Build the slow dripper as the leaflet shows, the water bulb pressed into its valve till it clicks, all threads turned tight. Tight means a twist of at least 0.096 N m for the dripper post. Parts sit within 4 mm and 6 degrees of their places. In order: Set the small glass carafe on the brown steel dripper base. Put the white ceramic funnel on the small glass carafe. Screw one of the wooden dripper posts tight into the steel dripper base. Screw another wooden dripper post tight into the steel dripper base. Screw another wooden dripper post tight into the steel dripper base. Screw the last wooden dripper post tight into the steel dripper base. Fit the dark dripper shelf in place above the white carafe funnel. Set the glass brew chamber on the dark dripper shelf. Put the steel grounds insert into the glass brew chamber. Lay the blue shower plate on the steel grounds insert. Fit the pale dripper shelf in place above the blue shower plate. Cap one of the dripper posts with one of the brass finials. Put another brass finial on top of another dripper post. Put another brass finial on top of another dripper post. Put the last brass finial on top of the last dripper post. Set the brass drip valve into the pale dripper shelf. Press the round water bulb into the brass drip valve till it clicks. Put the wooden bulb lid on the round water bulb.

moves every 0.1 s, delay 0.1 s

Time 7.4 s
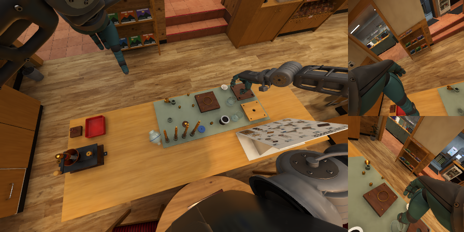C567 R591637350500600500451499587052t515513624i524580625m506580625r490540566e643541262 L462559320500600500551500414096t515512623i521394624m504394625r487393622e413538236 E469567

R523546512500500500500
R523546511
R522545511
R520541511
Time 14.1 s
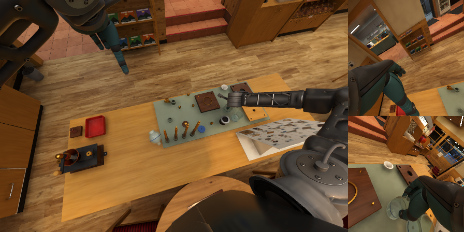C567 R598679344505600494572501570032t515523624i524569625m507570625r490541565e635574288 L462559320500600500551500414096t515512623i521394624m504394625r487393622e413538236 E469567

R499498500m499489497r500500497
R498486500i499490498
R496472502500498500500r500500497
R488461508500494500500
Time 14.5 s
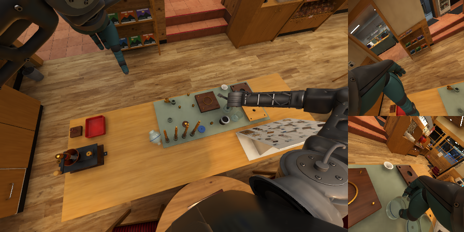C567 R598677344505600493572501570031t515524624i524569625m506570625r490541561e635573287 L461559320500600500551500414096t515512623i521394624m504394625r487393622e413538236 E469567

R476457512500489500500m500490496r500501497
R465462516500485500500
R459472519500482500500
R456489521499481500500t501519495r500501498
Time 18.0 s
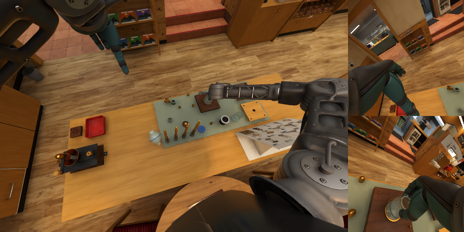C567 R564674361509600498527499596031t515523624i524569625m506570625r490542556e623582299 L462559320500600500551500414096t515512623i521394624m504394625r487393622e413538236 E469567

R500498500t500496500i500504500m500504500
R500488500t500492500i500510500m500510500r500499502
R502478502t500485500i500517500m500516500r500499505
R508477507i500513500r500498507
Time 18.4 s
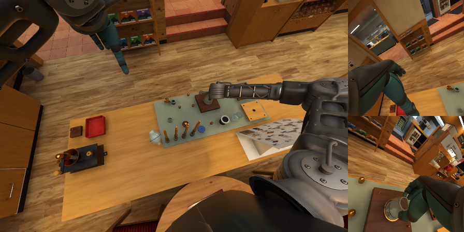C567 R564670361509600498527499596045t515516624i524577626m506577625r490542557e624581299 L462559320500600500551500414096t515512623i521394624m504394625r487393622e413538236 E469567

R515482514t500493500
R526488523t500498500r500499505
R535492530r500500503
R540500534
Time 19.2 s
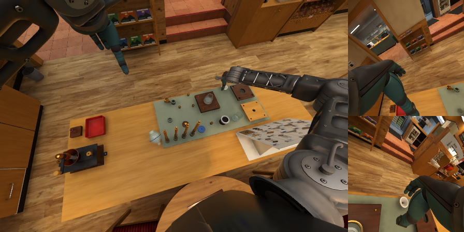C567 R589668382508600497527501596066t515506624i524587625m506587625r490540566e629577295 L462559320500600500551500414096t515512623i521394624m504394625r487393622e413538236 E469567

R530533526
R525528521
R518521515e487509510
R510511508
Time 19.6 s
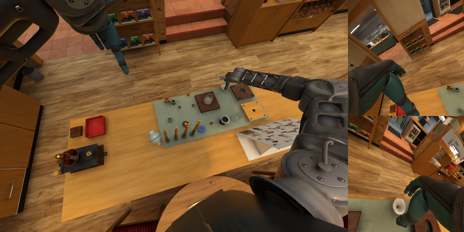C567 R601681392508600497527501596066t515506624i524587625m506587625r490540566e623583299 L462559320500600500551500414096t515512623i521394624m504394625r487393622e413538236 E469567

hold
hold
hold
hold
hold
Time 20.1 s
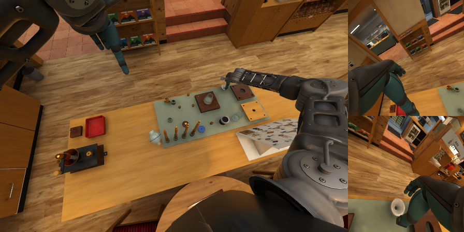C567 R603682393508600498527500596066t515506624i524587625m506587625r490540566e621584301 L462559320500600500551500414096t515512623i521394624m504394625r487393622e413538236 E469567

hold
R499510501
R499519501
R498523500
R500520500
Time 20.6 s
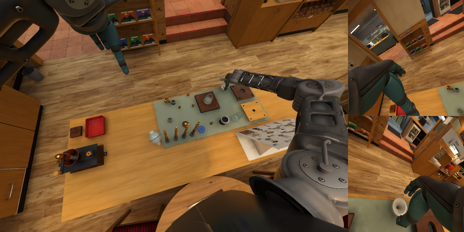C567 R603686394508600498528500596066t515506624i524587625m506587625r490540566e619586302 L461559320500600500551500414096t515512623i521394624m504394625r487393622e412538236 E469567

R500512500
hold
hold
hold
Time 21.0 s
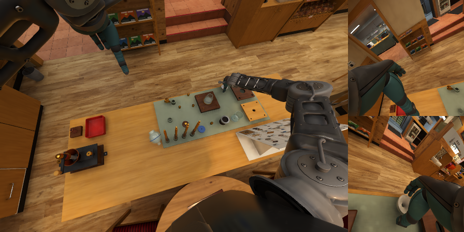C567 R602692394508600498528500596066t515506624i524587625m506587625r490540566e617589303 L462559320500600500551500414096t515512623i521394624m504394625r487393622e413538236 E469567

Rt500505500i500495500m500495500
hold
Rt500505500m500495500
Rt500504500i500495500m500495500
Rt500504500i500495500m500495500
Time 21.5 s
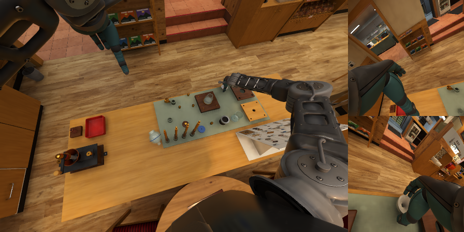C567 R602692394508600498528500596056t515511624i524582625m506583625r490540566e617589303 L462559320500600500551500414096t515512623i521394624m504394625r487393622e413538236 E469567

Rt500504500i500495500m501495500
Rt500504500i500495500m501495500
Rt500504500i500495500m500495500
Rt500504500i500494500m500495500
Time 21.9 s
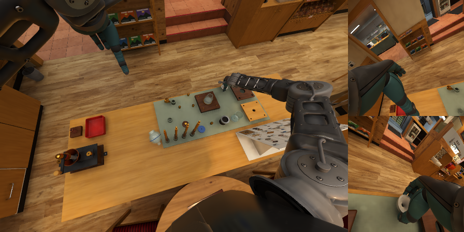C567 R602692394508600498528500596046t515515624i524576626m507576625r490540566e617589303 L462559320500600500551500414096t515512623i521394624m504394625r487393622e413538236 E469567

Rt500499500i500494500m500499500
Rt500505499i500498499m500498499
Rt501512498i499497499m500496498r500500498
Rt501517497i499496499m500494498r500500497
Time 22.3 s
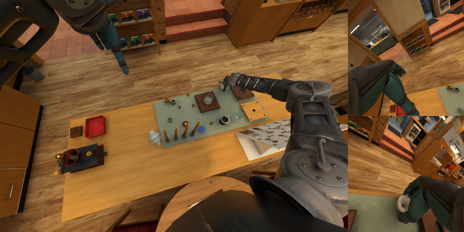C567 R602692394508600498528500596043t515515624i524572626m506574625r490540566e617589303 L462559320500600500551500414096t515512623i521394624m504394625r487393622e413538236 E469567

Rt501515498i499494499r500500497
Ri499492499m500493499r500500497
Rr500500497
R499493499r500500497
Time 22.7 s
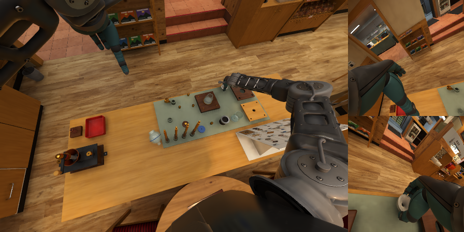C567 R602692394508600498528500596040t515518624i524573625m507574625r490540562e617589303 L462559320500600500551500414096t515512623i521394624m504394625r487393622e413538236 E469567

R497481497
R491469492r500501497
R481463484
R473461478
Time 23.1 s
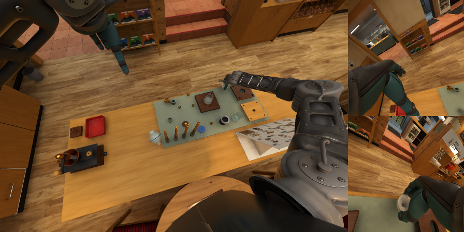C567 R601684392508600498528500596040t515518624i524573626m507573625r490540559e621585301 L462559320500600500551500414096t515512623i521394624m504394625r487393622e413538236 E469567

R470460475t501515498r500501498
R468462472
R466467470
R462475467r500502499
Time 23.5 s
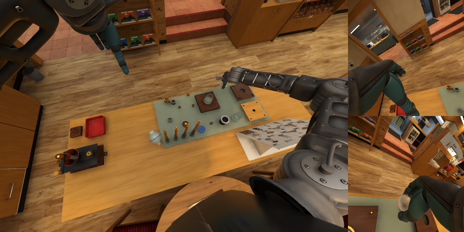C567 R588668382508600498527500596040t515518624i524573626m507573625r490542556e628577295 L462559320500600500551500414096t515512623i521394624m504394625r487393622e413538236 E469567

R459484465
R460493466
R464499469
R474506477
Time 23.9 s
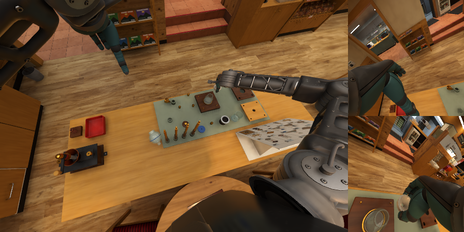C567 R572660367508600498527500596040t515518624i524573626m507573625r490544555e629576295 L462559320500600500551500414096t515512623i521394624m504394625r487393622e413538236 E469567

R485514487
R494515495
R498508499
Re499497502
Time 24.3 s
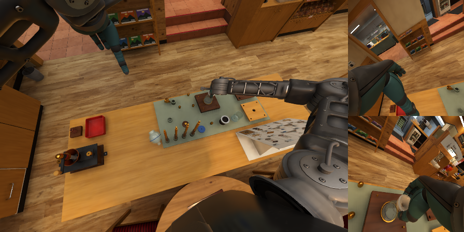C567 R564665361508600497527500596040t515518624i524573626m507573625r490544555e626579297 L462559320500600500551500414096t515512623i521394624m504394625r487393622e413538236 E469567

hold
hold
hold
hold
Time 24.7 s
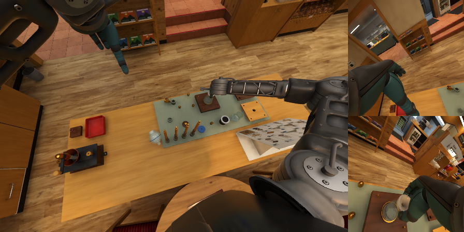C567 R564665361508600497527500596040t515518624i524573626m507573625r490544555e626578298 L462558320500600500551500414096t515512623i521394624m504394625r487393622e413538236 E469567

R500500500
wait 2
R500501500
R500503500
R500505500
R500505501
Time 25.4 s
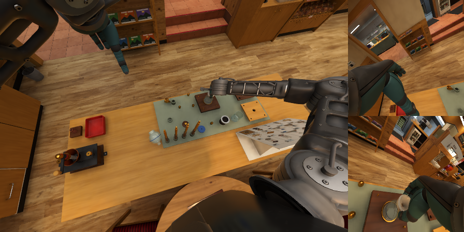C567 R564666361508600497527501596040t515518624i524573626m507573625r490544555e626578298 L462558320500600500551500414096t515512623i521394624m504394625r487393622e413538236 E469567

R500505501
R500505500
R500505500
R500505500
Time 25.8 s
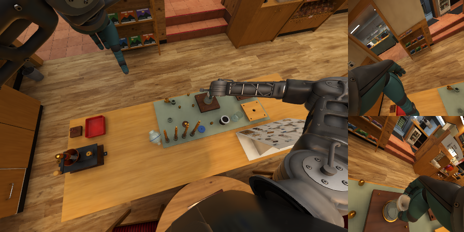C567 R564668361508600497527501596040t515518624i524573626m507573625r490544555e625579298 L462558320500600500551500414096t515512623i521394624m504394625r487393622e413538236 E469567

R500505500
R500505500
R500504500
hold
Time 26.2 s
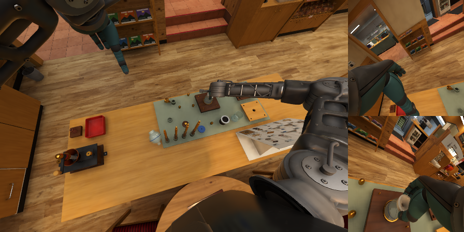C567 R564670361508600497527501596040t515518624i524573626m507573625r490544555e625580299 L462558320500600500551500414096t515512623i521394624m504394625r487393622e413538236 E469567

hold
R500500500
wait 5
R500500499499499500500t500509499i500495499m500495499
Rt500501500i500499500m500499500
Rt500498500i500502500m500502500
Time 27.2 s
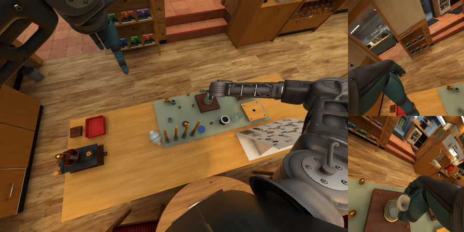C567 R564670361508600497527501596041t515517625i524573626m507573626r490544555e625580299 L462558320500600500551500414096t515512623i521394624m504394625r487393622e413538236 E469567

R500498500t500497500i500504500m500504500
R500487500t500493500i500509500m500509500r500499502
R499475499500498501500t500490500i500511500m500511500r500498506
R497470495500492501500t500494500m500508500r500497506
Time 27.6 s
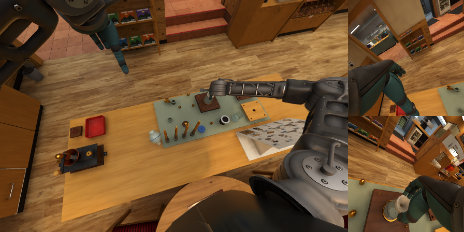C567 R564666361507600497526501596053t515512625i524580626m507580626r490543556e625579298 L462558320500600500551500414096t515512623i521394624m504394625r487393622e413538236 E469567

R495472490500484500500i500503500r500498507
R492472485499477500500t500501500r500499505
R491471482498473501500
R490469482498472501500r500500502
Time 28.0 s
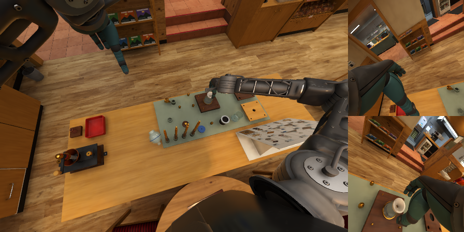C567 R561654356508600498500502600062t515508625i524585626m507586626r490540565e632574292 L462558320500600500551500414096t515512623i521394624m504394625r487393622e413538236 E469567

R490469482499471501500
R490470481499471501500
R491470481499471501500
R490470481498471501500
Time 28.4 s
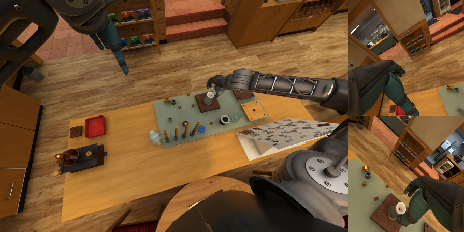C567 R557641348507600500459503591062t515508625i524585626m507586626r490540566e638567283 L462558320500600500551500414096t515512623i521394624m504394625r487393622e413538236 E469567

R490471481498471501500
R489474480498471501500
R489476479499471501500
R489478479499470501500e504501493
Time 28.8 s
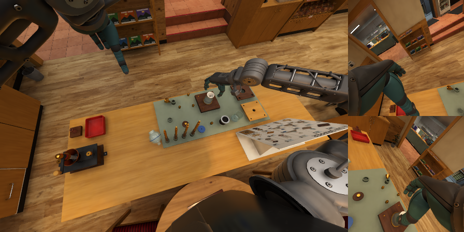C567 R552629340506600501425503566062t515508625i524585626m507586626r490540566e642562276 L462558320500600500551500414096t515512623i521394624m504394625r487393622e413538236 E469567

R489481478498470501500
R487484477498471501500
R487488476498471501500
R487490475499471501500
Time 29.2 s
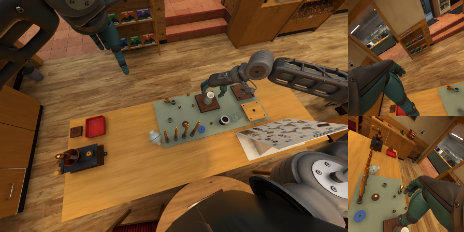C567 R547621330504600502404503529062t515508625i524585626m507586626r490540566e643563274 L462559320500600500551500414096t515512623i521394624m504394625r487393622e412538236 E469567

R487492474499471501500
R486494473498470500500
R485497473498470500500
R485500473499471501500
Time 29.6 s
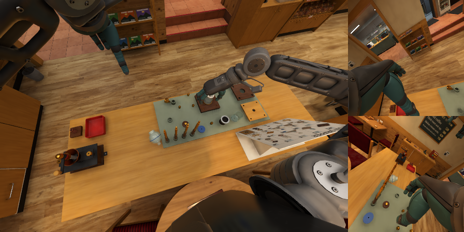C567 R541618319502600502401503486062t515508625i524585626m507586626r490540566e641564279 L462559320500600500551500414096t515512623i521394624m504394625r487393622e412538236 E469567

R485503471499471501500
R485505470498471501500
R485507471498472501500
R487507475499477500500
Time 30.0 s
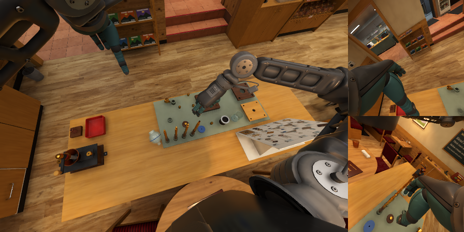C567 R534619307500600501416501446062t515508625i524585626m507586626r490540566e636567287 L462559320500600500551500414096t515512623i521394624m504394625r487393622e413538236 E469567

R490506481499484500500
R495503490499491500500
hold
R500500500
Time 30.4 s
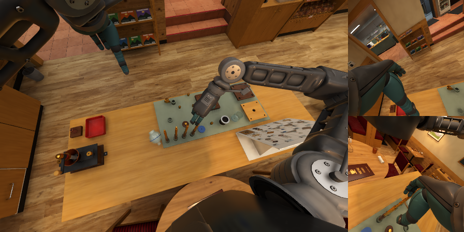C567 R531622300500600500429500430062t515508625i524585626m507586626r490540566e631570294 L462559320500600500551500414096t515512623i521394624m504394625r487393622e413538236 E469567

hold
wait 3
R501510498t500511500i500490500m500488500
R502519496
R502525496t500510500i500489500m500487500
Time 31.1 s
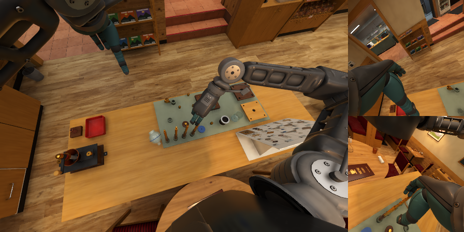C567 R531623300500600500428500430057t515511625i524583626m507583626r490540566e631570294 L462559320500600500551500414096t515512623i521394624m504394625r487393622e413538236 E469567

R501526497t500509500i500493500
R500525498t500503500i500493500m500495500
R500521499t500504500
R500512500t500503499i499496499m500497499
